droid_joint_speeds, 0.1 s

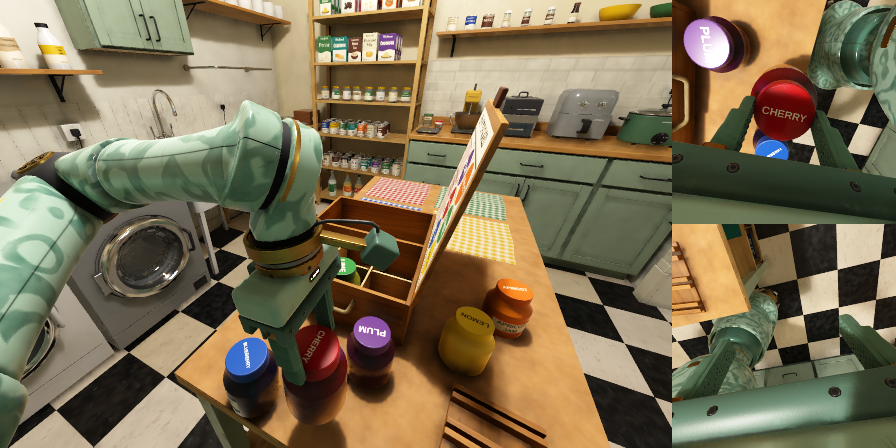R joints 18 127 12 125 164 -103 67, 349 -342 236, -5 0 -100, 0 -100 0, 110. L joints 116 47 -76 134 150 -113 37, 352 142 183, 0 -13 -99, -100 1 0, 60. Torso joints 230. Base. Head 25 30. Camera 196 38 449, 79 37 -50, 42 -91 0

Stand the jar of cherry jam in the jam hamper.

[-0.04, 0.00, 0.01, 0.00, -0.02, 0.02, 0.00, 0.00, 0.24, -0.04, 0.00, -0.49, 0.33, -0.29, 0.05, 0.55, 0.005, 0.000, 0.000, 0.00, 0.00, 0.00]
